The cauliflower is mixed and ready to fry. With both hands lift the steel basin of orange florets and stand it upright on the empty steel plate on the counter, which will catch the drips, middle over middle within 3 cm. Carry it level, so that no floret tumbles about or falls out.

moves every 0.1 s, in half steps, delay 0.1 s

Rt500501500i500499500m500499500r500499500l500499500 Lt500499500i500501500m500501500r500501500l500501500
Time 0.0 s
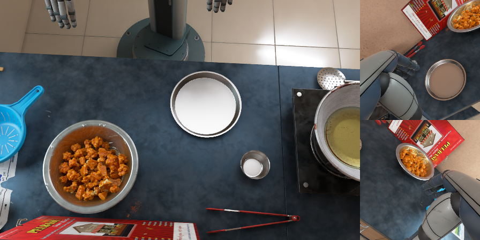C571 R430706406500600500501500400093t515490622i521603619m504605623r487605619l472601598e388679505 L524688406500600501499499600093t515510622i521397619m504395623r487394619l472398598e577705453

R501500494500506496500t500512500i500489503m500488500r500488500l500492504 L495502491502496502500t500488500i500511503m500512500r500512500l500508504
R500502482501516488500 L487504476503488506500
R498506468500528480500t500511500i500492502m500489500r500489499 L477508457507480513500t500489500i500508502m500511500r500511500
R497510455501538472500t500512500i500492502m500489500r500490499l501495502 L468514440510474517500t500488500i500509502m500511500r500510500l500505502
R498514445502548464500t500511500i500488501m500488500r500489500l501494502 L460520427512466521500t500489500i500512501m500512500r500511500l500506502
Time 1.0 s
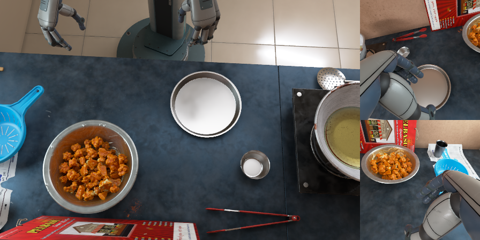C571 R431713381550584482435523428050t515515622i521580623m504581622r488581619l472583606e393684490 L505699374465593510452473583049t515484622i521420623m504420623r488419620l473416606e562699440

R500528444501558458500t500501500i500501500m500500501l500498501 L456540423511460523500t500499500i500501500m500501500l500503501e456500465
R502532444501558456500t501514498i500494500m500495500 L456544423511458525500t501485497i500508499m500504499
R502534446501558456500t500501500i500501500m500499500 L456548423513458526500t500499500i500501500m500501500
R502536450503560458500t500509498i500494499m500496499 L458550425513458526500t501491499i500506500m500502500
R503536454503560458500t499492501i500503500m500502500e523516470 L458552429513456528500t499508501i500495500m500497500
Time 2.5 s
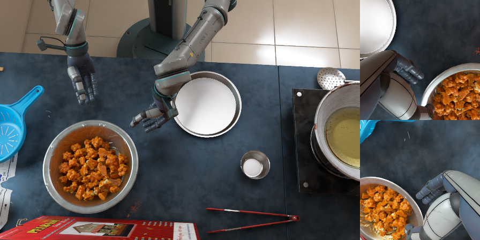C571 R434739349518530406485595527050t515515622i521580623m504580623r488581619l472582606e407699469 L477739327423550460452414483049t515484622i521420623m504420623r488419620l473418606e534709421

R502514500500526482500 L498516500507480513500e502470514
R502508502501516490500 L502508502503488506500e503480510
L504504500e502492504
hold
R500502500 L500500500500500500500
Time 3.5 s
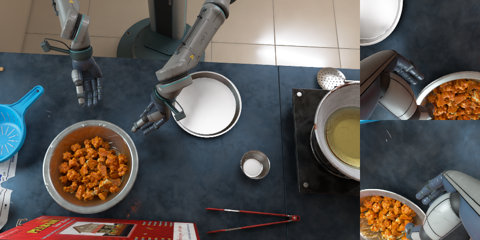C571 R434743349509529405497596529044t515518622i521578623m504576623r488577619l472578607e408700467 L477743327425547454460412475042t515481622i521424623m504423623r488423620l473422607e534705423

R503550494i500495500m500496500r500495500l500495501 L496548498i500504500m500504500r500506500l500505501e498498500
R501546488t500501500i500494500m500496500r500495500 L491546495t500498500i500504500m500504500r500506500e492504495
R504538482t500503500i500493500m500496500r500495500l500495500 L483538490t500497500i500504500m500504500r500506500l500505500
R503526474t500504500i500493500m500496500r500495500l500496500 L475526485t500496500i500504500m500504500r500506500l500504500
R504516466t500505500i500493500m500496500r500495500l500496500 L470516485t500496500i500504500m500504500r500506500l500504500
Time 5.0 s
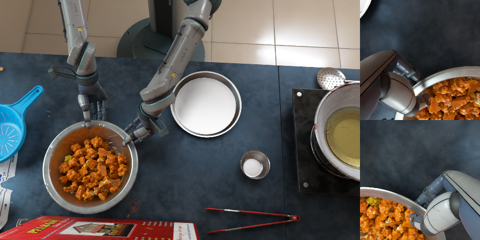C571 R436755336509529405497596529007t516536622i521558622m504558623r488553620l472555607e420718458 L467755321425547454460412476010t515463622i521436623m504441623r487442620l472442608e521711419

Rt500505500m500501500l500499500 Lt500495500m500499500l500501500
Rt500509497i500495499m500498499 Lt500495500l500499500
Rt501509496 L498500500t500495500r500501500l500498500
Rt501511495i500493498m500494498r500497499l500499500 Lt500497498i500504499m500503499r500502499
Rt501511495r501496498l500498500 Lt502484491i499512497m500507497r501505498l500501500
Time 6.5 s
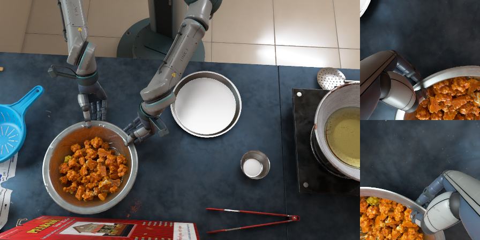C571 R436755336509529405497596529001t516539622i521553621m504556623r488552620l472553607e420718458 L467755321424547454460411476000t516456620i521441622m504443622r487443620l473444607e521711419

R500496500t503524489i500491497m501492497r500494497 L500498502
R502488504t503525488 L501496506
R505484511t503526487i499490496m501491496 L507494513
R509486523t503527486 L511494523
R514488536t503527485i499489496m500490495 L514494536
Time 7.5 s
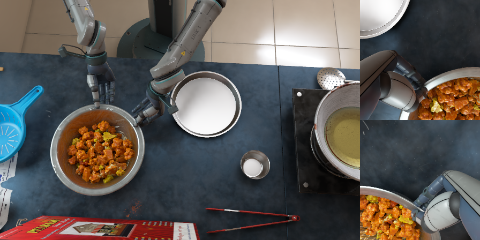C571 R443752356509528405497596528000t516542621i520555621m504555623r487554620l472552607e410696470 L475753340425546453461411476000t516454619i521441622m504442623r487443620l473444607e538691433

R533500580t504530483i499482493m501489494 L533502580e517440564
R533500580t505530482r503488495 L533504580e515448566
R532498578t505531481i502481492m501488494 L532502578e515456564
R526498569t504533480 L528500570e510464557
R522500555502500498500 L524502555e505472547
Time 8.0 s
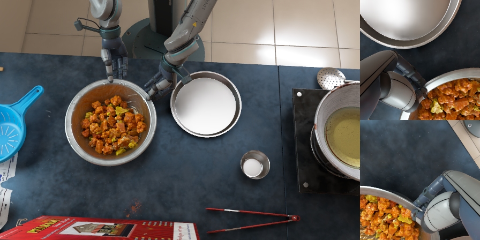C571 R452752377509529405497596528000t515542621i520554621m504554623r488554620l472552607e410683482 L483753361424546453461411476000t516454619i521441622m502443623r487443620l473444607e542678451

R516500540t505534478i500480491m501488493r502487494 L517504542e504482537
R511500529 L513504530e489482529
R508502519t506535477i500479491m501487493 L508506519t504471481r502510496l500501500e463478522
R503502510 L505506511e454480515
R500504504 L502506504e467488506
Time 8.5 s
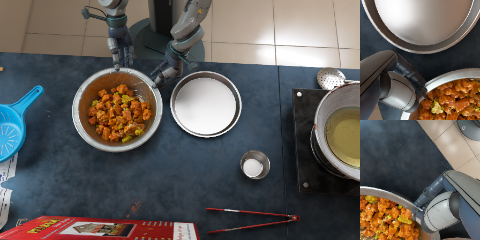C571 R455753384509529405497596529000t515542621i522554621m502554623r488554620l472552607e411680486 L486754368424546453461411476000t516454619i521441622m502443623r487443620l473445607e537672459

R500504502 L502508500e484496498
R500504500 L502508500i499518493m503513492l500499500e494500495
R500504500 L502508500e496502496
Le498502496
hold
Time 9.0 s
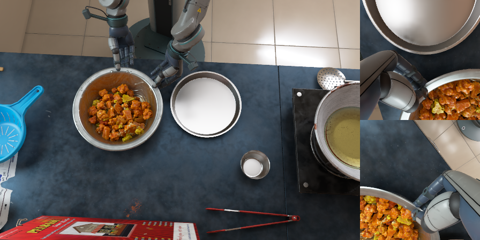C571 R455754384509529405497596529000t516542621i522554621m501554622r488554620l472552607e412679485 L486755369424546453461411476000t516455620i523442622m506443622r487443620l473444607e535671459

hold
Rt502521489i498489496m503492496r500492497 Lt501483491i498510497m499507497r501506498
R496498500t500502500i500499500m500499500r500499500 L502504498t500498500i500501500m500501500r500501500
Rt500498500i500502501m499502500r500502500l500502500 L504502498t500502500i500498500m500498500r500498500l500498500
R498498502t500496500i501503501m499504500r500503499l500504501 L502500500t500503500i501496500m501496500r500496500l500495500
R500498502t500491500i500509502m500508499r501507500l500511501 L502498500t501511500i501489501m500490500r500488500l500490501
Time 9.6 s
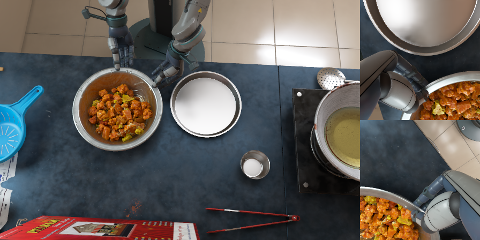C571 R455754384509529405497596529003t515540621i522558622m501558623r488558621l472553607e411679486 L487755369424547454460411476004t515459621i523441622m505441622r487441620l473442608e535671459

R498496504500498500500t500482500i500518501m500518500r500518499l500519501 L502496498t501519500i499485501m500487500r500485500l498485500e492498501
R486498502498492502500t500485500i499517500m501514499r500517498l500514501 L507496489498506500500t500517501i498490501m499490501r500489499l499488500
R468502500496486502500i499509500m502509500r500509499l501508500 L512498479496512502500t499510501i498497500m499495500l500492500
R449504490492480499500t500497500i499500499m502501500l501506499 L514502465494518503500t499503501i498500500m499498500
R436504483492476499500r500498500 L515502451493524505500l501498500
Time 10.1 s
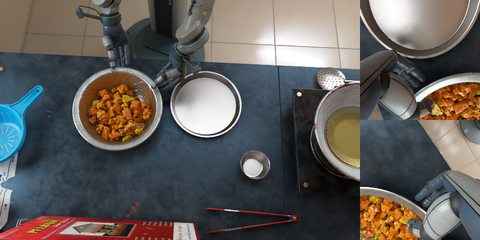C571 R449754384518526405494597525035t515523621i521574623m503573623r488574620l472571608e403681488 L489754365420544459460410481034t515477622i522428623m505428623r487428619l472427608e538673456

R429502472490472501500t500500501m501499500l500503500 L513502441493526505500
R428502464490470501500 L509502437491526507500
R430502456490470499500 L503500438491526507500
R435502451490470497500 L501498438493526507500
R444502445491468495500 L495498439495526509500
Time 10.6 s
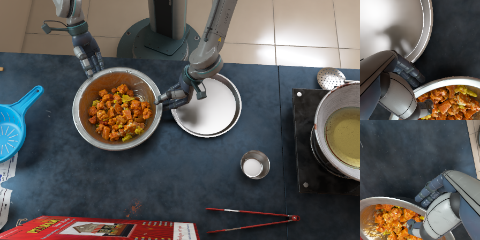C571 R429754373546516413490599513034t515523622i521572623m504572623r488573619l472574608e379698487 L491754347409536480463407499035t515477622i521428623m504428623r487427619l473426608e544686440

R452500442491470495500 L492500443495526509500
R460498441490472497500 L490500449495524509500
R472498445490474497500 L487498456495520509500
R483498456492478495500 L486496464497516508500
R491498469494484495500 L487496474497512506500
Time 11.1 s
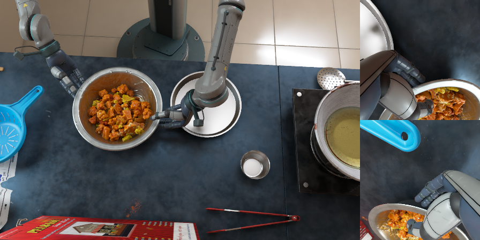C571 R422753359566508425493600504034t515523622i521572623m504572623r488573619l472574608e375718479 L488754336404529498471405508035t515477622i521428623m504428623r487427619l473426608e540701426

R496490481 L491490487
R501484492 L496484498500502502500
R502478500 L500480502
R502480500 L500480502
R500474500 L498474500
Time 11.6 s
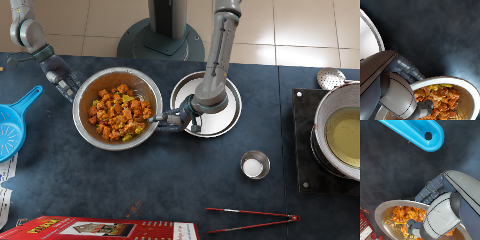C571 R421749357567507426493600504035t515523622i521573623m504574623r488574619l472575608e376719477 L487750334404528500472404509037t515477622i521426623m504426623r487427619l473425608e538703424

R502464502m500498500r500498500 L500468502i500503500
R502458502i500498500m500497500 L500458504i500504500m499502500l500501500
R502458502r500497500 L500456504m499503500r501501501
R502460502m500496499 L498460502i500505500
R502466502i500498500 L498466502i500505499r501502500
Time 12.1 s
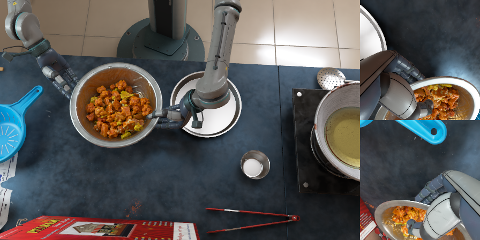C571 R421740357567507426493600503035t515523622i521573623m504573623r488574620l472575608e378715477 L487741335404528500472404509036t515477622i521426623m503427623r488427620l473425608e536701425

R502476500r500497500 L500474502l500502500
R500482500 L500482502500500500500i500505499m501503499
R500490502m500496499r500497499 Lr500501500l500502500
Ll500503500
hold
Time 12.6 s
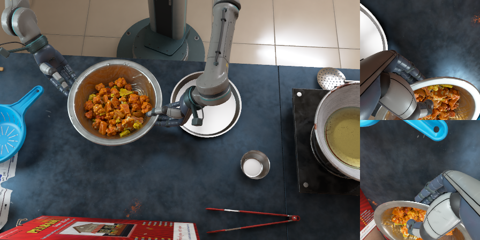C571 R421737357567507426493600503034t515523622i521572623m504572623r488573619l472575608e378713477 L487737335404528500472404509034t515477622i521428623m504428623r488428620l473427607e535701425

Lr499500500
R502498502r500497500
Rl500499500 L502496502
R508498501500498500500m501496499 L508496505m500501500
R518496502 L517496506500498500500
R532496504500496500500 L531496510l501502500
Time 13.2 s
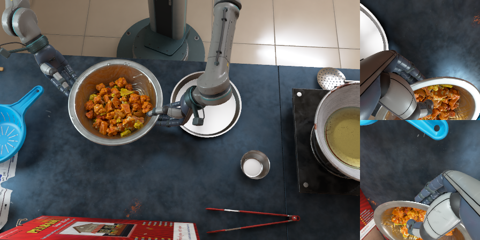C571 R423737357568507427493600503034t515523622i521572623m504572623r488573620l472574608e379713477 L488738335404528499472404509034t515477622i521428623m504428623r487428620l473427607e537700426

R544496503500494500500i499499500r500497499 L545496511500496500500
R558496502500494500500e519490488 L561496515500494500500m500501499
R570496502500492500500e526488485 L574496518500494500500
R582494503500490500500m500497499 L586494522500494498500i499503500l500503500
R586496502500490498500i500499500 L594494523500494498500
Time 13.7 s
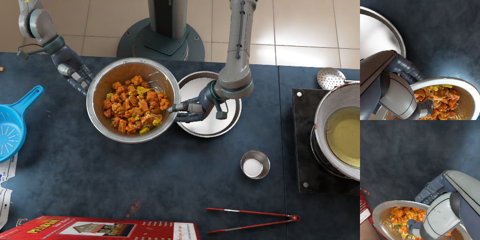C571 R440736357573508432492600503034t515523622i520572623m505572623r488572619l472574608e385711473 L506737339404528494472404508034t515477622i521428623m504428622r487428620l473427607e548698432

R588496502500490498500m499497499l500501500 L596496523500494500500l500504500
R590496502500490500500i501499500 L596496523500492500500m500501500l501504500
R592496502500490500500 L596496523500492500500m500500501l501505500e549510528
R590496502500490500500 L596496525500494500500l501505500e546516521
R592496502500490500500 L596496523502494498500i500502499l501506500
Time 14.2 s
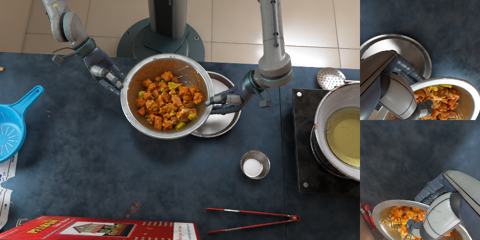C571 R465736358579508439492600502034t515523622i521572623m504572623r487572619l472575608e396711466 L532737344405527488472404506034t515477622i520428623m504428623r487428620l473430607e562700440

R590496502498490500500r500498500 L592496522502492498500l502506500
R580502503498490500500 L584500521500492500500i501502500
R570506504500492498500i500498499 L572506518500494500500i501502500
R556506502500494498500 L559506515
R544506501500494500500m501497499 L543504511500498498500
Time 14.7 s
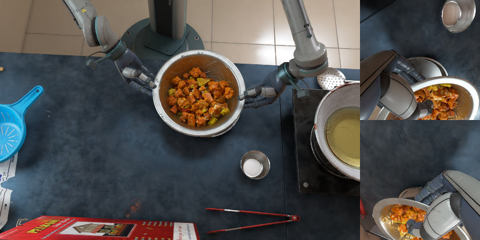C571 R487737358584507446492600501034t515523622i521573623m504572623r487572619l473575608e409714461 L554738349405528483471404504034t515477622i521428623m504428623r487428620l474432608e569703444

R530504501r500499500 L529502509500496498500
R518500502500498500500 L517498508l500503500
Ri499497500 L508496505
R500496502 Li500501500l500503500
Rm500496500r501499500 Li499501500l500502500
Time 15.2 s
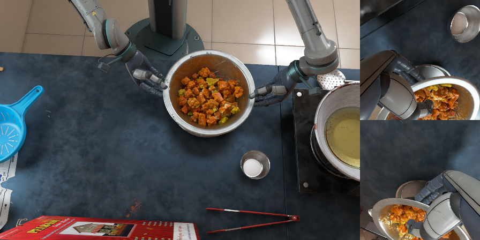C571 R491738358585508448492600501034t515523622i521573623m504572623r487572619l473575608e413715460 L559739350406528481470405504034t515477622i521428623m504428623r487428620l474431608e570704444

hold
Ll500502500
Ri500496500 Ll500502500
Ll500501500
Rm500496499r499500500
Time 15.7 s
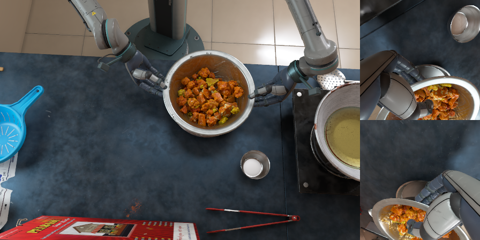C571 R491738358585508448492600501034t515523622i521572623m504572623r488572620l473575608e413715460 L559739350406528481470405504035t515477622i521428623m504428623r487428620l473429608e570704444

hold
Ll500502500
R500498502 L500498502
R500504502 L500506502i501503500
R500512502m499497498 L500516504l500501500
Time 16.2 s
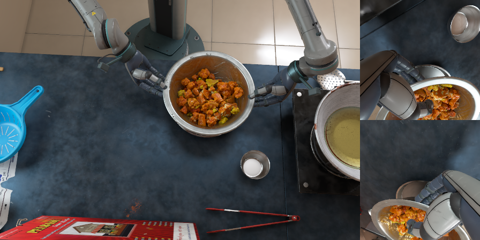C571 R491739358585508448492600501034t515523622i521572623m504572623r487573620l473575608e413715460 L559740350406529481470405504034t515477622i521428623m504428623r487428620l473428608e570705444

R500522502 L500526504l500502500
R500530504r501499499e494506499 L500534502
R500532502e494506501 L500536502i500502499
R500526502m501496499 L500530502
R500520504 L500520502i499502499l500503500
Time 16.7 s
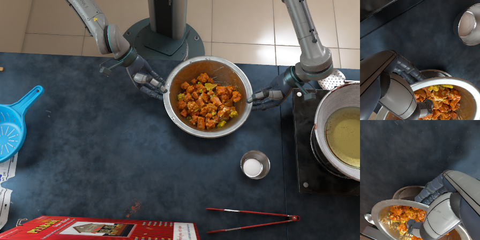C571 R491747358585508448492600501034t515523622i521572623m503572622r488573619l473575608e412717459 L559749350406528481471405504034t515477622i522428623m504428623r487428620l473427608e572707445

R500512502 L500512504l500504500
R500504502i500498499 L500504502
R500502502 L500502502
R500502502 L500502502l501504500
R500502502m500496500r499498501 L500502502i500503500l501504500
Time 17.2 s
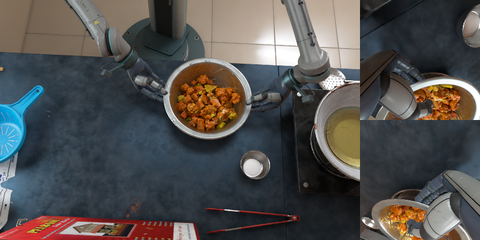C571 R491749358585508448492600501034t515523622i521572622m504572622r488573619l473575608e411718459 L559751350406528481471405504034t515477622i521428622m504428623r487428620l473428608e573707445

R500502502i500498500 L500502502l501505500
R500504502 L500502502
R500504502r500499500 L500504502
R502504502 L500504502i500500501
R502506502m500498499r500501500 L500506502i500499501
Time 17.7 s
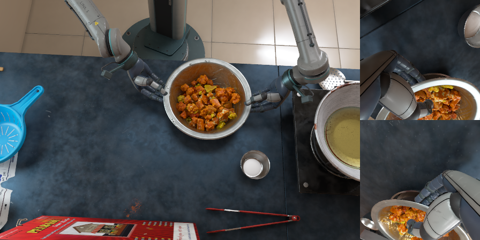C571 R491750358585508448492600501032t515523622i521570623m504570623r487571620l473575608e411719459 L559752350406528481470405504033t515477622i521430623m504428623r487428620l474432608e573708445

R500508502i500501500m500499499 L500508500i500498500
R500508500m500501500 L500508500l500497500
R500508498m500503501 L500508500l499494500
R500506500 Ll499493500
hold
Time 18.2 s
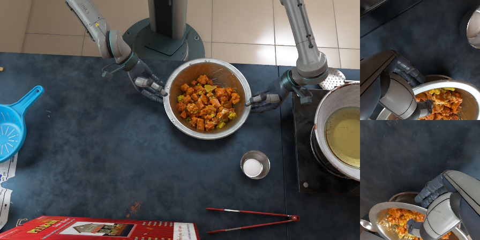C571 R491752358585508448492600501033t515523622i521571623m504571623r487572620l473575608e411720459 L559754350406529481470405504034t515477622i521428623m504428623r487428620l473428608e573708445

Rm500501500 Ll499498500
hold
Rt500494500i500506501m500506500r500506500l500505499 L502500500t500505500i500494500m500494499r500494500l500495499
R491498505t500482500i500517501m500518500r500518500l500512497 L510500501t500517500i500482500m500482500r501484500l500488497e506510501
R483498512i500517500r501515500 L520500504t500517500m500483500r501484500
R474498515i500512499r500512499l500509498 L528498505r500488500l500489497
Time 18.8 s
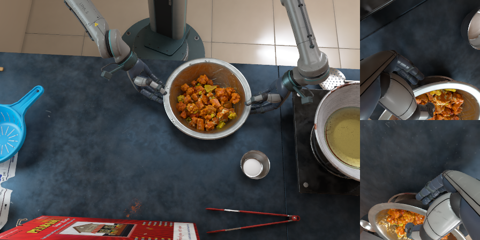C571 R489752360585508448492600501065t515508623i521587623m504588623r488587620l473586605e408719460 L562754351406529481470405504065t515492622i521412623m504412623r488413620l473415605e574710445

R472496515l500506498 L532494506500500496500l500495499
R470488515 L534490506501500492500
R474478517r500501500 L532482506503498488500l499498499
R476462515 L530470505504498486500
R478450514 L526458505502498484500
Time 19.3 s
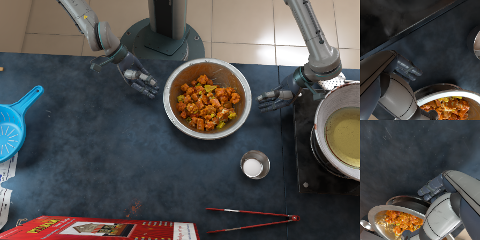C571 R482747364585507448492600501069t515505622i521590623m504590623r487591619l473590604e400715463 L570750352409536481463407502069t515495622i521411623m504410623r487410620l472410604e573708444

R479438512 L528450505502498484500
R481428512 L528444505502500486500
R483426510 L524444505503500490500
R483428508e500466516 L524446505503500494500
R485438508 L522454502500500496500
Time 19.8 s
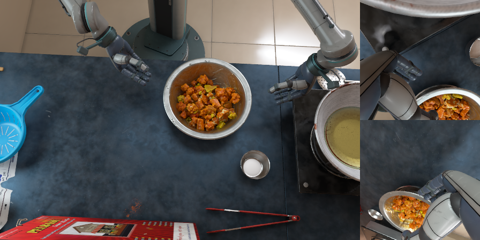C571 R477728367585508448492600501069t515505622i521590623m504590623r487591619l473590604e397707468 L578736354414547481452412500069t515495622i521411623m504410623r487410620l472409604e566706439

R489452507 L516468502
R496472504 L508482501
hold
hold
R500500500
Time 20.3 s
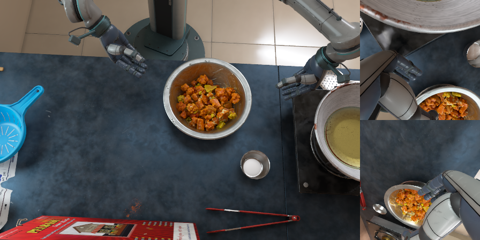C571 R475722368585508448492600501070t515505622i521590623m504590623r487591619l473590604e398704469 L580731354414548481452413500069t515495622i521411623m504410623r487410620l472409604e563709434

L500500502
hold
hold
hold
hold
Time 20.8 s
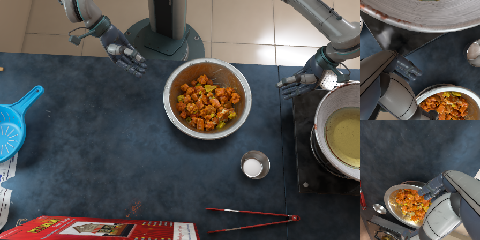C571 R475722368585508448492600501070t515505622i521590623m504590623r487591619l473590604e398704469 L580731354414547481452412500069t515495622i521411623m504410623r487410620l472409604e563709435

hold
hold
hold
hold
hold
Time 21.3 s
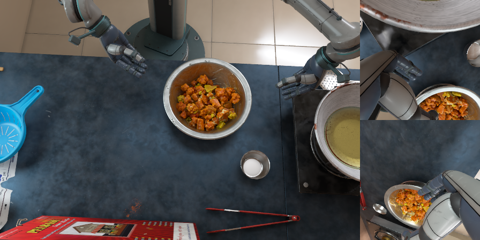C571 R475722368585508448492600501070t515505622i521590623m504590623r487591619l473590604e398704469 L580731354414547481452412500069t515495622i521411623m504410623r487410620l472409604e563709435

done
